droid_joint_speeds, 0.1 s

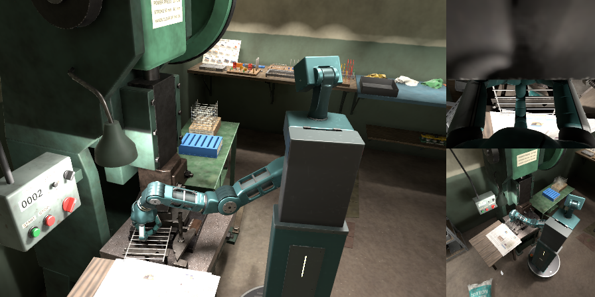R joints -109 56 57 -26 -82 -139, -75 590 852, -2 0 -100, -43 -90 1, 1, tips 0 -8 137, 7 4 137, -9 5 137. Torso joints 545. Base. Camera -981 216 1754, 88 8 -47, 11 -99 3

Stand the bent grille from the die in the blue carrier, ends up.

[-0.02, 0.09, 0.03, -0.01, -0.11, -0.03, 1.00, 0.000, 0.000, 0.000, 0.000, 0.000, 0.000, 0.000, 0.000, 0.000, 0.000, 0.000, 0.000, 0.00]
